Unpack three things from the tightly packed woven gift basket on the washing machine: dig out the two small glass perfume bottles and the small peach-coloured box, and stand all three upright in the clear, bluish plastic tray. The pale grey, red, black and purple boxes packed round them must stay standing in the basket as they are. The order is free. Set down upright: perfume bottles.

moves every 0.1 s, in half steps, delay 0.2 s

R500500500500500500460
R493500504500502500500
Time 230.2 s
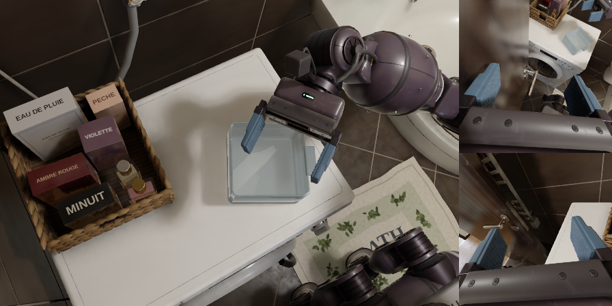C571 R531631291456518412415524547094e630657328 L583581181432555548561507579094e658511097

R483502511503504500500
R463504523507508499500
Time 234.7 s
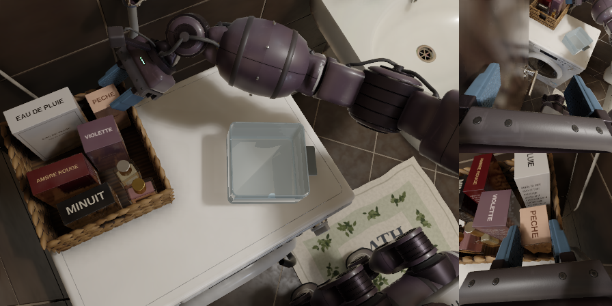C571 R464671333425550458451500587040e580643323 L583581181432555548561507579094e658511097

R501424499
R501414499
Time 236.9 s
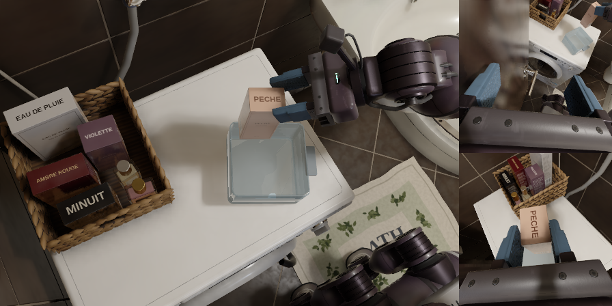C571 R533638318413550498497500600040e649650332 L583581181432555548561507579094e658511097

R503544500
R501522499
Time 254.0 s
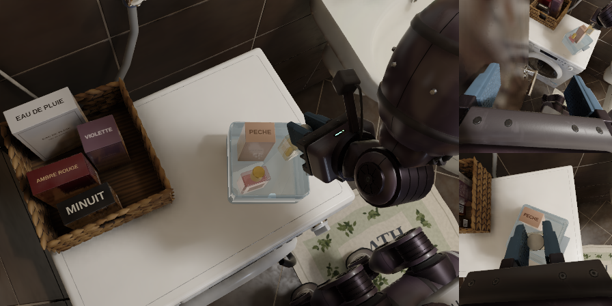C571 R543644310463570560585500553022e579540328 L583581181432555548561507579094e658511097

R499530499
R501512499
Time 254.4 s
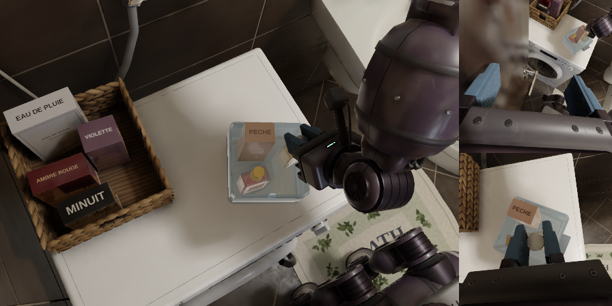C571 R545656310464571561585499552022e578559338 L583581181432555548561507579094e658511097

hold
R499510499
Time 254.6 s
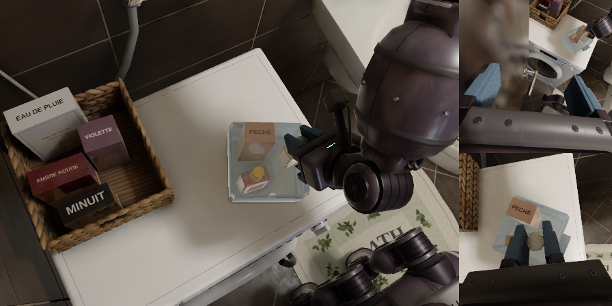C571 R545657310463571561585499552022e578559338 L583581181432555548561507579094e658511097

R499524499
R497548500500498503500
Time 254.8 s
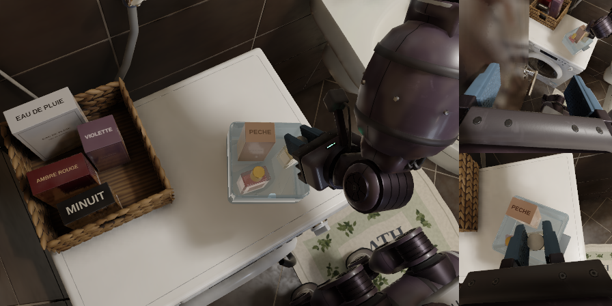C571 R545657310463571561585499552022e578559338 L583581181432555548561507579094e658511097

R497564500e520608537
R497572500
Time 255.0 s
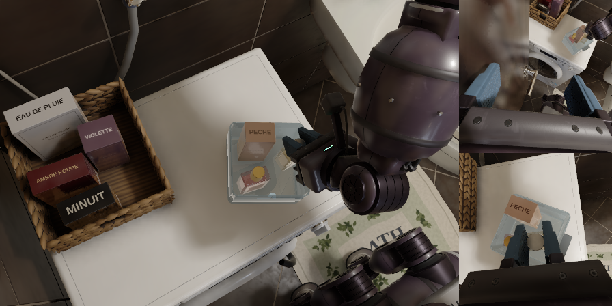C571 R545660310463571561585499552022e579564340 L583581181432555548561507579094e658511097

R497566500
R499550499
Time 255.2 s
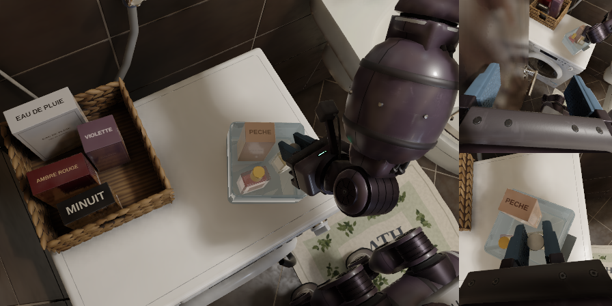C571 R544667310462570560585500553022e581575344 L583581181432555548561507579094e658511097

R500532497
R500522497
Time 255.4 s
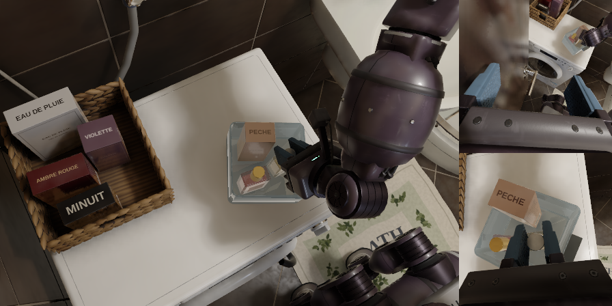C571 R544674310463570560585500553022e583585346 L583581181432555548561507579094e658511097

R500516500500500500515
R500510500
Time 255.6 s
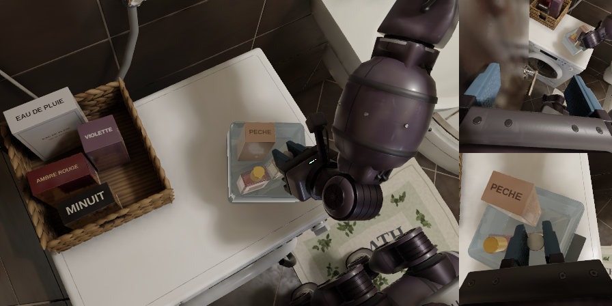C571 R544677310462570560585500553022e584590347 L583581181432555548561507579094e658511097

R500504500
hold
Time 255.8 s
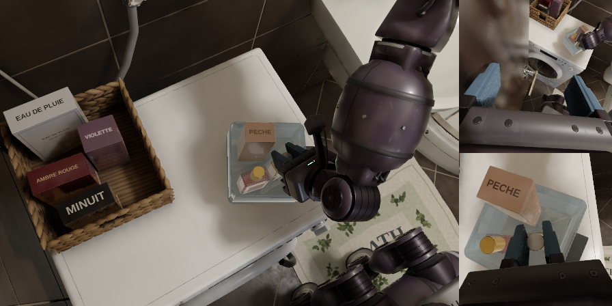C571 R544678310462570561585500553022e584593347 L583581181432555548561507579094e658511097

hold
hold
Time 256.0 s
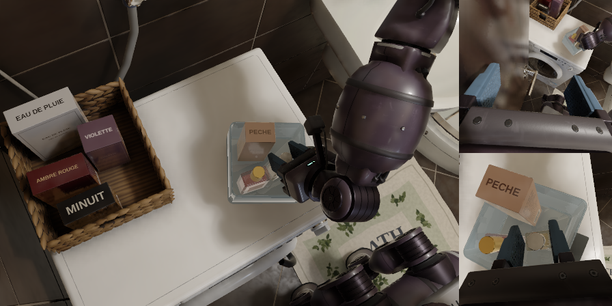C571 R544679310462570561585500553037e584593347 L583581181432555548561507579094e658511097

R500488500
R500470500
R500444500
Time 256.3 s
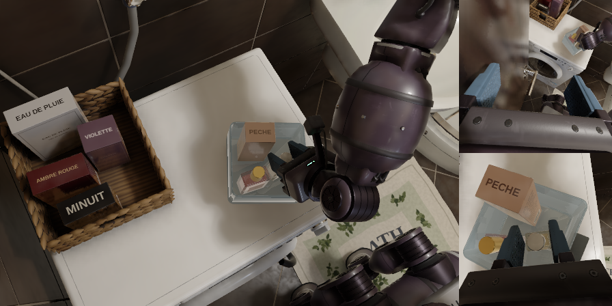C571 R544679310462570561585500553037e584593347 L583581181432555548561507579094e658511097

R501424501
R501414501
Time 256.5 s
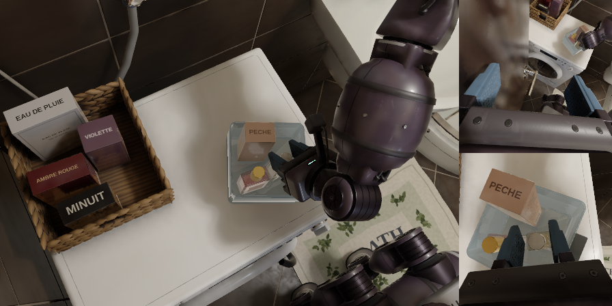C571 R544676310462570560585500553037e584590347 L583581181432555548561507579094e658511097

R501416501499500499540
R500434500499500499540
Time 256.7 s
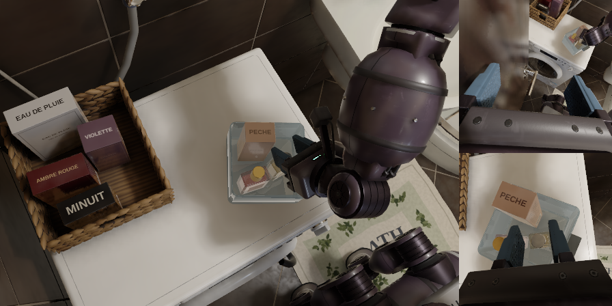C571 R544668310462570560585500553037e582580345 L583581181432555548561507579094e658511097

R500456500500500500540
R501480501500500500540
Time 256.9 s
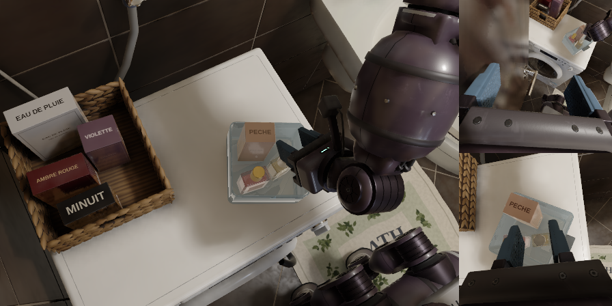C571 R544658310462571560585501553037e578558338 L583581181432555548561507579094e658511097

R500494503500502500540
R500500500500502500540
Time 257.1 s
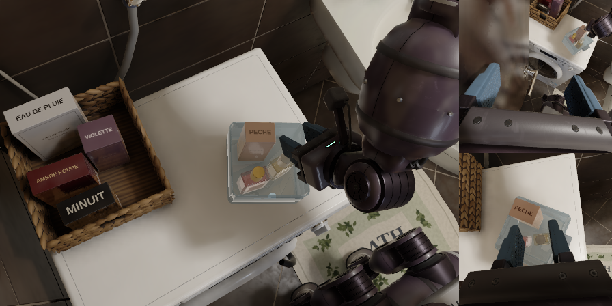C571 R544655310462570560585501553037e578555336 L583581181432555548561507579094e658511097

R499500499500500500531
hold
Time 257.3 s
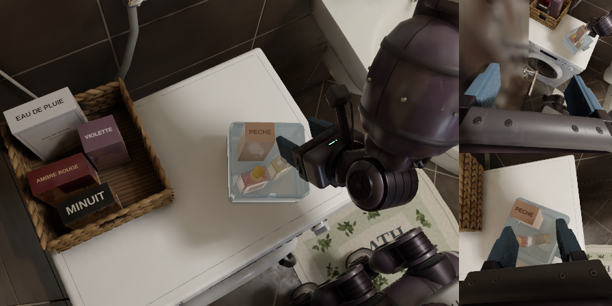C571 R544654310462571560585501553063e577553335 L583581181432555548561507579094e658511097

hold
hold
